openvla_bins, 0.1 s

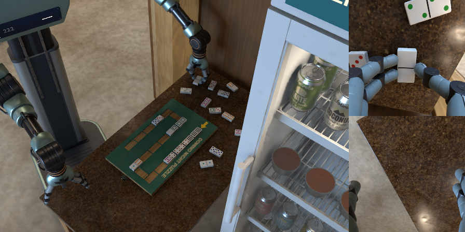R -382 269 1437, 0 63 78, 88 -38 30, 126, tips 0 -75 146, 12 74 147, -12 74 147. L 109 -177 1898, 0 63 78, -88 -37 30, 21, tips 0 19 145, 12 -20 146, -12 -19 146. Base. Camera 1398, 0 -63 -78

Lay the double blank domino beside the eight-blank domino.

128 128 128 128 128 128 255 128 128 128 128 128 128 128 128 128 125 131 123 128 129 129 12 128 128 128 128 128 128 128 128 128 128 128 128
